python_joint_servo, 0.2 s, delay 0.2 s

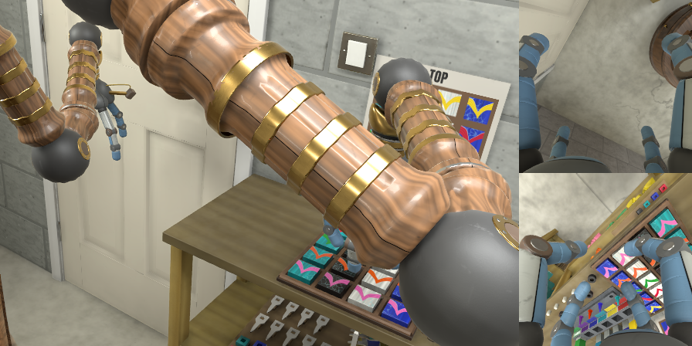R joints 94 68 -101 132 66 -97 31, 442 -434 975, 1 0 -100, 99 13 1, 80, tips 0 -50 179, 50 0 179, 0 50 179, -50 0 179. L joints -40 24 79 113 -26 -116 41, 519 434 855, 0 0 -100, 0 -100 0, 195, tips 0 110 179, 110 0 179, 0 -110 179, -110 0 179. Torso joints 422. Base. Camera -280 -710 1461, 73 52 -44, 61 -78 10
right.servo_j([1.648, 1.188, -1.758, 2.299, 1.154, -1.688, 0.533])
right.gripper.move(0.080)
right.move_thumb(0.000, -0.050, 0.179)
right.move_index(0.050, 0.000, 0.179)
right.move_middle(0.000, 0.050, 0.179)
right.move_ring(-0.050, 0.000, 0.179)
left.servo_j([-0.697, 0.414, 1.371, 1.971, -0.451, -2.016, 0.709])
left.gripper.move(0.195)
left.move_thumb(0.000, 0.110, 0.179)
left.move_index(0.110, 0.000, 0.179)
left.move_middle(0.000, -0.110, 0.179)
left.move_ring(-0.110, 0.000, 0.179)
torso.move(0.422)
base.move(0.000, 0.000, 0.000)

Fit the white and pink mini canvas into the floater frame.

right.servo_j([1.645, 1.222, -1.765, 2.302, 1.182, -1.660, 0.544])
left.servo_j([-0.698, 0.413, 1.372, 1.971, -0.450, -2.015, 0.710])
